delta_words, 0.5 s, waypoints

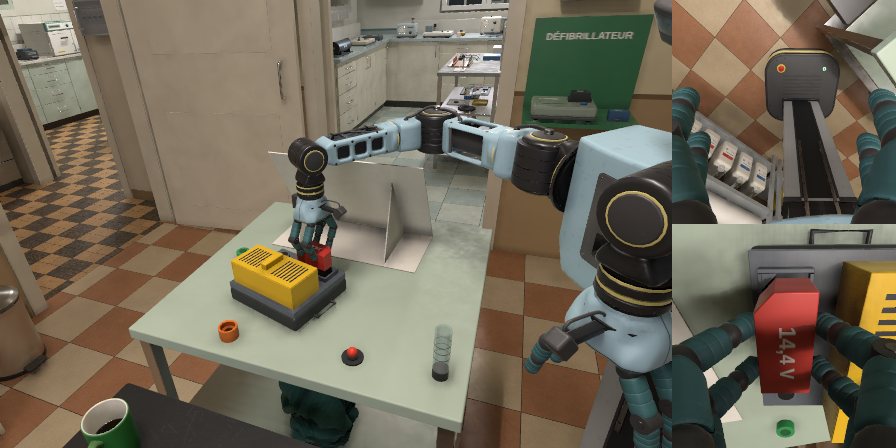R -75 516 855, -1 100 0, -61 0 -79, 33, tips 19 -23 130, 19 25 131, -19 25 131, -19 -24 131. L 248 384 307, 0 100 0, -39 0 92, 112, tips 19 66 131, 19 -66 131, -19 -66 131, -19 66 131. Base. Camera 632, -2 47 88, 100 5 0

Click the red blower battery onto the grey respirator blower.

R left 1 down 28 near 1 tipaway 0 close 14t500532485i500452469m500453469r500546471 L right 0 tipaway 0 B500500500
